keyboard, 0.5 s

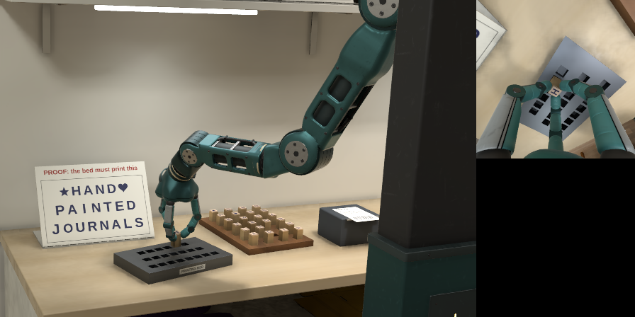R -118 588 1788, 0 99 13, 67 10 -74, 17, tips 0 -16 152, 14 8 152, -15 9 152. Base. Camera 649, 1 22 98, 100 -5 0

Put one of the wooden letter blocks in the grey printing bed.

> f4 w1 k1 x15
